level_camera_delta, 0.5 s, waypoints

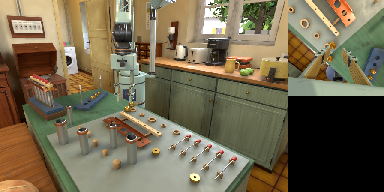R -107 336 904, -2 100 1, -99 -2 16, 53. Base. Camera 426, 0 34 94, 100 0 0

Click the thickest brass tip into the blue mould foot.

R515511486499500498500 B500500500
